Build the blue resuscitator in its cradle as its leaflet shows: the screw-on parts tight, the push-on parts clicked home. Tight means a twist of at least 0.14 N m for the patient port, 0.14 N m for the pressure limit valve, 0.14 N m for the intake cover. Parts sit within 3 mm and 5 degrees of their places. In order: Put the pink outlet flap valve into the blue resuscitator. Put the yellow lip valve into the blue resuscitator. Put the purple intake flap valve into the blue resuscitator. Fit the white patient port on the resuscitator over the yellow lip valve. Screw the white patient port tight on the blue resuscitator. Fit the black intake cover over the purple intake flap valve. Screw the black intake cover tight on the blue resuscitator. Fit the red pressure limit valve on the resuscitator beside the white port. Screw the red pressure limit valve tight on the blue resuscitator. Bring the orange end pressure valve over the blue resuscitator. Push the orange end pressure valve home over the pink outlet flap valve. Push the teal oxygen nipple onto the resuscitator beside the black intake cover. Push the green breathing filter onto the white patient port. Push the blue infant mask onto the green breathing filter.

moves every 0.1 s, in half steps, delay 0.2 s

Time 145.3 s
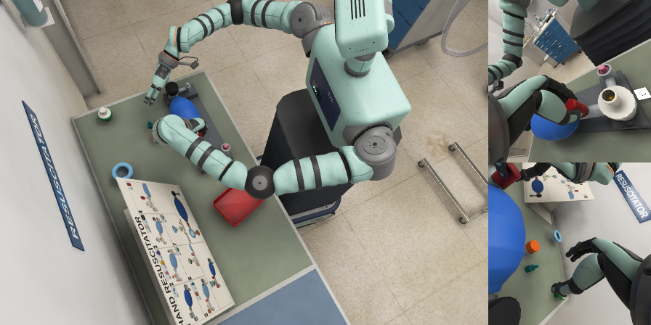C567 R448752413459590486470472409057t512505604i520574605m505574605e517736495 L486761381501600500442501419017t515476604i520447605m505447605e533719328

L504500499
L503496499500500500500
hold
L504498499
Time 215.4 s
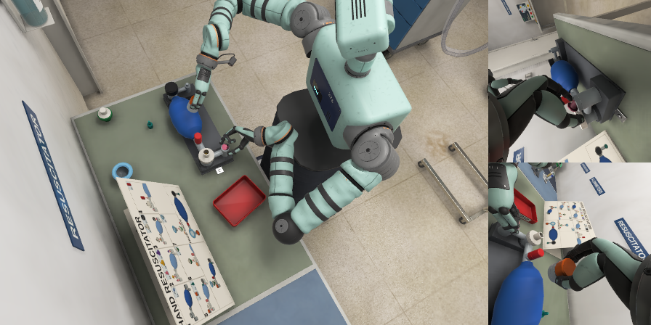C567 R484738400466591478491474404029t513518604i520559605m506559605e515727499 L509766374429552453556500417020t512483604i513438605m505464563e554743303

Lt500496500
Lt500496500
Lt500496500
Lt500496500
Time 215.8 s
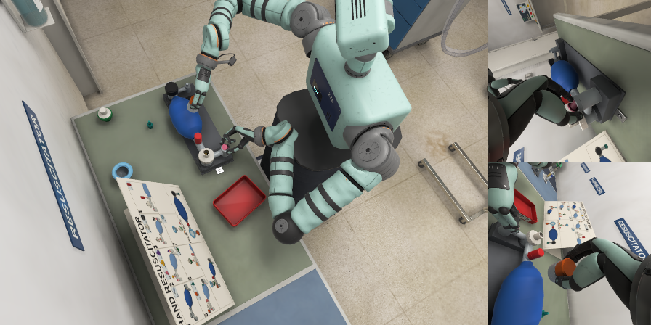C567 R484738400466591478491474404029t513518604i520559605m506559605e515727499 L509766375429552453556500417013t513478604i513441606m505464562e554743303

Lt500498499i500505499
Lt501496498i501508498m500500498
Lt501497499i501507499m500500497
Lt501496499
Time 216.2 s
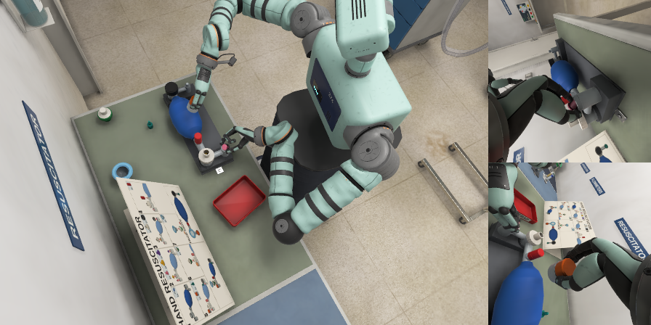C567 R484738400466591478491474404029t513518604i520559605m506559605e515727499 L509766374429552453556500417009t512475604i513442605m505464562e554743303

Lt501496499i501506499m500500497
L503498499t501494499i501507499m500500497
Lt501494498i501508498
Lt501493498i501509498m500500497
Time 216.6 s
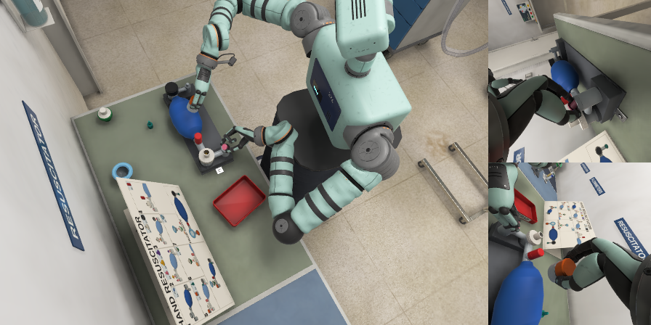C567 R484738400466591478491474404029t513518604i520559605m506559605e515727499 L509766375429552453556500417007t512474604i513444605m505464559e554743303

L503498499t501493498i501508497
R503496499 L503494499i501508498m500500497
L503490499i501507498
L503484499t501497500i501505499
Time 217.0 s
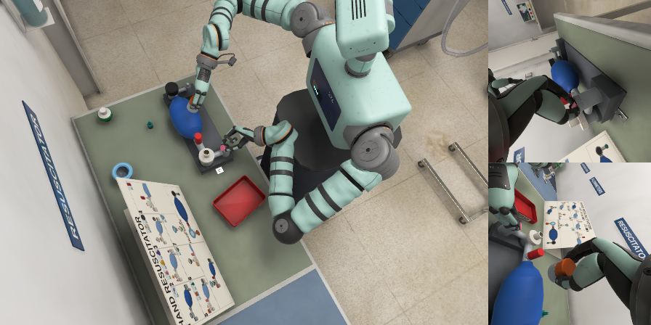C567 R484738400466591478491474404029t513518604i520559605m506559605e515727499 L509766375429552453556500417000t512469603i513448604m505464556e554743303

Rt502517496 L503480499t501499500i500501500m500499499
L503476499t501500500i500499500m500499500
L502476501t500499500i500501500m500499501
L502478501m500500502
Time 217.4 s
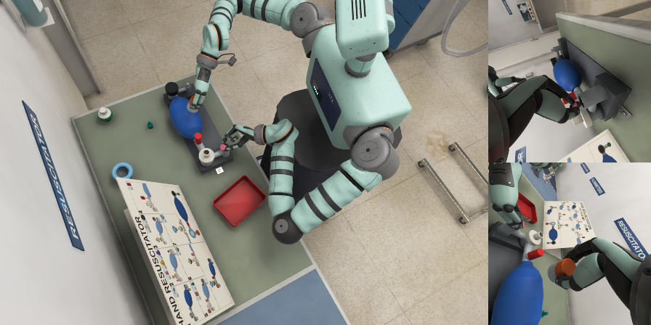C567 R484738400466591478491474404029t513518604i520559605m506559605e515727499 L509762374429553453556500417000t513469603i513449604m505463554e554742303

L503482499e493492502
Le494492500
Lt500498500m500500501
hold
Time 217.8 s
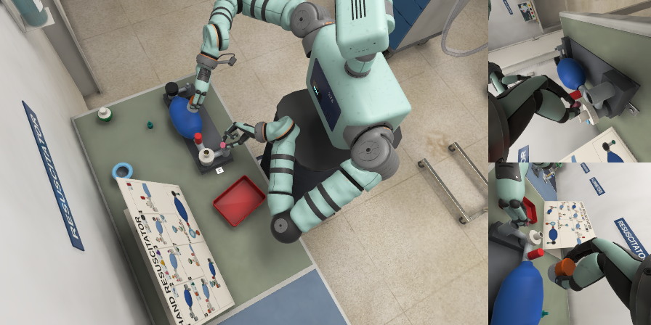C567 R484738400466591478491474404029t513518604i520559605m506559605e515727499 L509759374429553453556500417001t513469603i513449605m506463555e553742303

hold
L503498499509496503500t500498499
L503498499521494506500
L503496497533492510500m500500501
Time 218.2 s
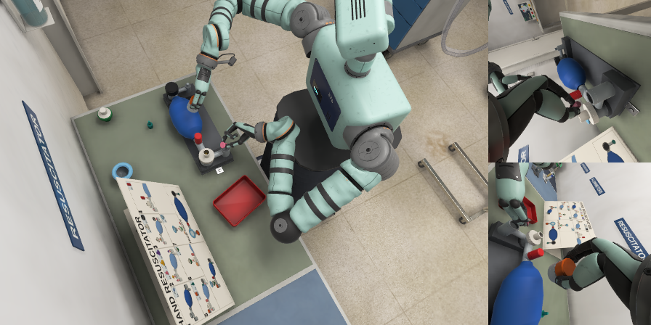C567 R484738400466591478491474404029t513518604i520559605m506559605e515727499 L509759374430553453557503418000t513469604i513449605m506463556e553742303

L503498497542490513500e531514479
L503498497548488513500
L503498497551488512500
L504498495552488510500t499497500i500503500e538524484
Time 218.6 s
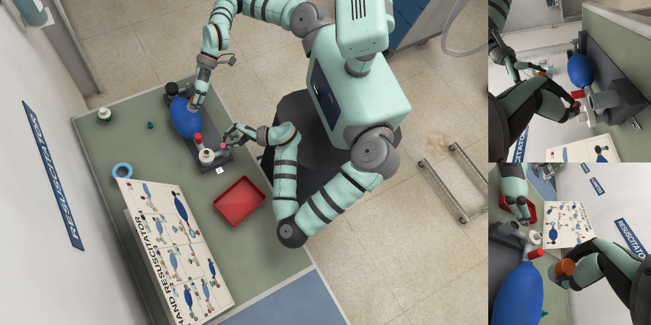C567 R484738400466591478491474404029t513518604i520559605m506559605e515727499 L509759375428559463561527425000t513469603i513449605m506463557e558745300

L504498495552488510500i500504499m500500499
L503498497552488508500t500498500i500502500
L503498497553486506500i500503499e539528499
L503498497552486504500t501498500i500502500
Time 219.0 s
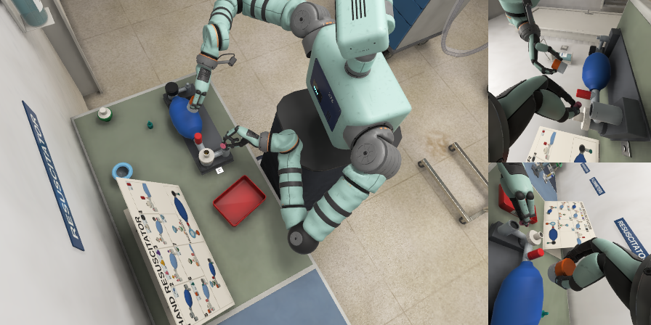C567 R484738400466591478491474404029t513518604i520559605m506559605e515727499 L510759374427565481564557448000t512467604i513451604m506463556e567751297

L503498497550488503500t501501501i500499501m500500507
L503498497531494503500t500499501i500501501
L503498499510498501500t500498501i500502501
Lt500497500i501504500
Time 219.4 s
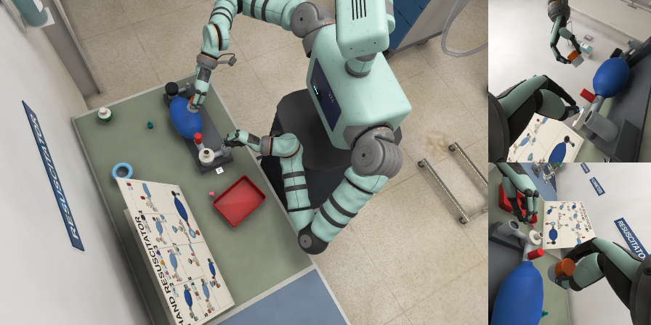C567 R484738400466591478491474404029t513518604i520559605m506559605e515727499 L510760374426567499566572479000t513466604i513452605m506464559e576758298

Lt500497500i501505500
Lt500498499i500503499
Lt501494498i501507498m500500498
Lt500491497i501509497m500500497
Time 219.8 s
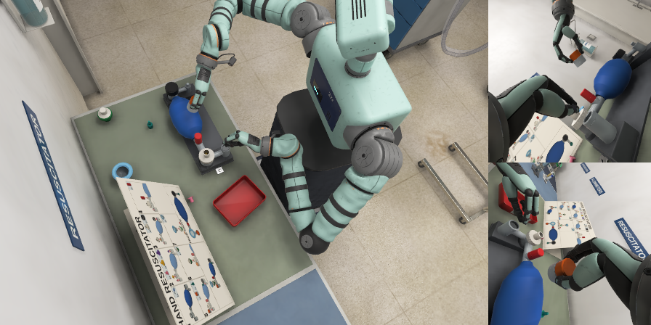C567 R484738400466591478491474404029t513518604i520559605m506559605e515727499 L510760374426567500566573481000t513465605i514454606m506463563e577758298

Lt500495499i501505499
Lm500500497
Lm500500497
hold
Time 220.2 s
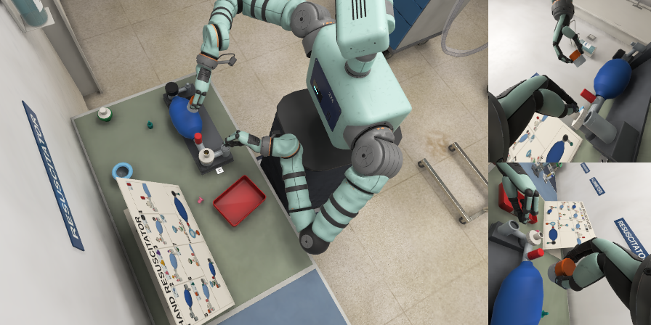C567 R484738400466591478491474404029t513518604i520559605m506559605e515727499 L510760374426567500566573481000t512464605i514455606m506463560e577758298

Lt501496499i501504499m500500499
Lm500500501
Lt500497499i500503499
Li500503499m500500502
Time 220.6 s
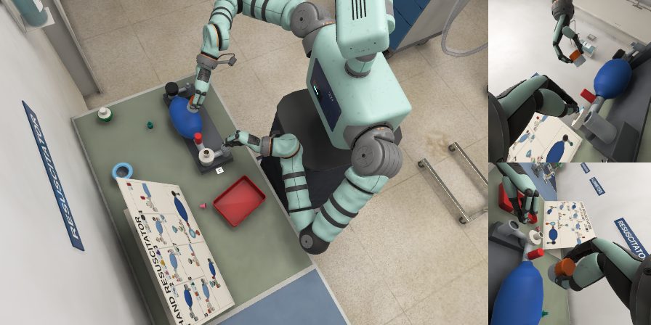C567 R484738400466591478491474404029t513518604i520559605m506559605e515727499 L510760374426567500566573481000t512465605i514456606m506463558e577758298

hold
hold
hold
hold
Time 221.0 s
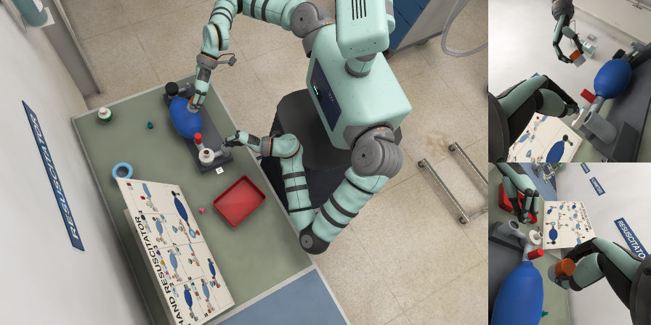C567 R484738400466591478491474404029t513518604i520559605m506559605e515727499 L510760374426567500566573481000t512466605i514457606m506463559e577758298

hold
hold
Lt500496498
hold
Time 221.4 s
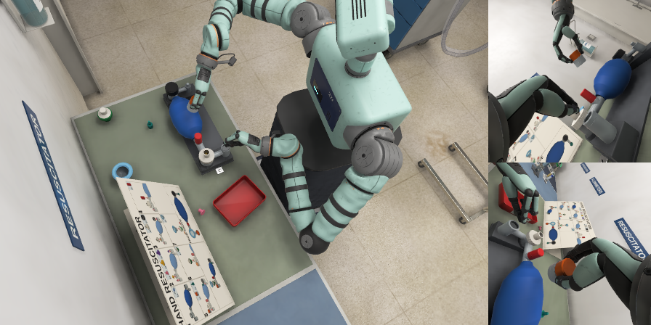C567 R484738400466591478491474404029t513518604i520559605m506559605e515727499 L510760374426567500566573481000t512466605i514457606m506463560e577758298

hold
Lt501495498i501503499m500500499
hold
Li501502499m500500498e524520511
Le548540521
Lt500495498e555544530
Lt500497499i500499500e551538531
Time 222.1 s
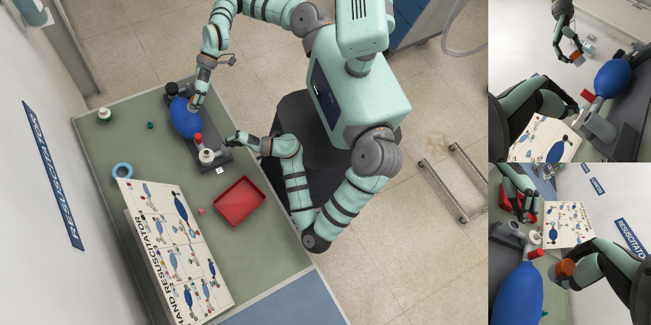C567 R484738400466591478491474404029t513518604i520559605m506559605e515727499 L510760374426567500566573481000t512466604i515458605m506463558e579760299

Lm500500501
hold
hold
Lm500500501
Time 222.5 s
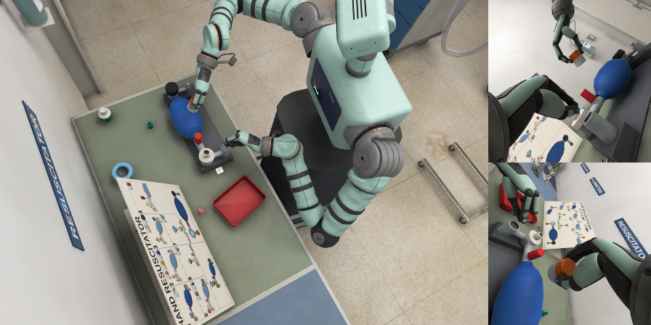C567 R484738400466591478491474404029t513518604i520559605m506559605e515727499 L510760375426567500566573481000t512467604i515458605m506463558e588768305

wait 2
Lt500496498
hold
L490486488498500495500t500499499i500497500
L472468471495500485500t500508500i499489501m500500502
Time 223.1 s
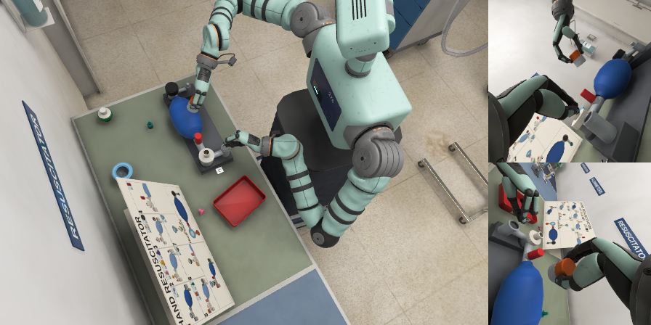C567 R484738400466591478491474404029t513518604i520559605m506559605e515727499 L510760374426567500566573481000t512466604i515458605m506463559e588768305

L452464449490502473500t500516500i499481501m500500503
L438476429484506462500t500517500i498480500e435434449
L439490416478510456500t500512500i498486499e436414435
L450504414476512455500i499494499e451406434
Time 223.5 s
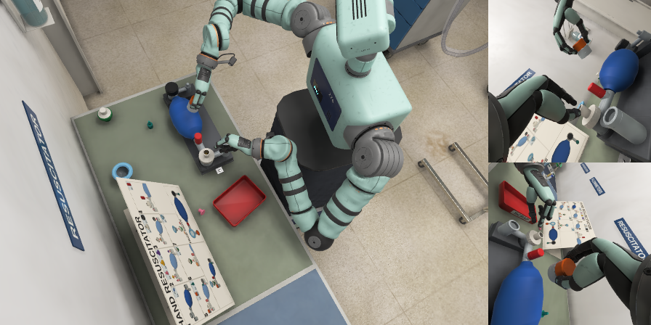C567 R484738400466591478491474404029t513518604i520559605m506559605e515727499 L500755364440580495578557474012t512478604i514444607m506463562e578759298

L461516418478514456500t500501500
L473526420480516455500
L482534426481518457500
L491538431483518460500t500499500
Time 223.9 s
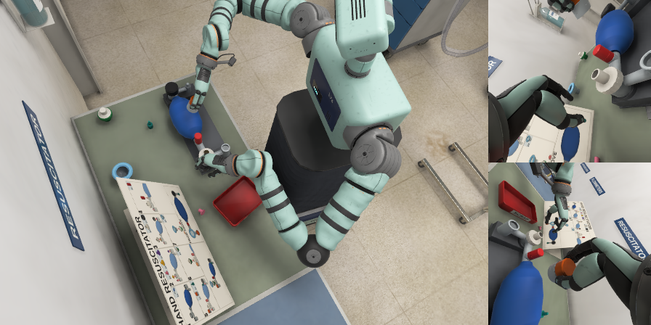C567 R484738400466591478491474404029t513518604i520559605m506559605e515727499 L492758347465592486587527460021t512484604i513438606m506463562e571744287

L496540439488516464500i499501499
L501538449490514469500t500499500
L504534459492512476500
Ri499491498m499492497 L503528469493510483500
